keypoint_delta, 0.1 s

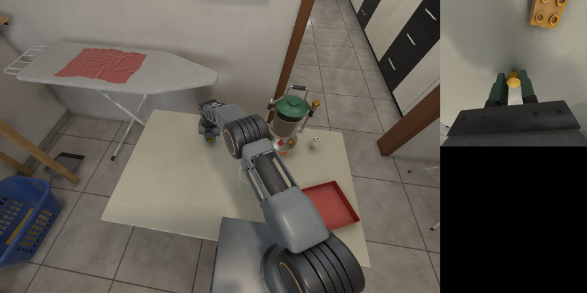R -45 776 579, 0 100 0, 99 0 -14, 25. Base. Camera 812, 0 83 56, 100 0 0

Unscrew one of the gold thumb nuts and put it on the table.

R500502500525500496476500503 B500500500
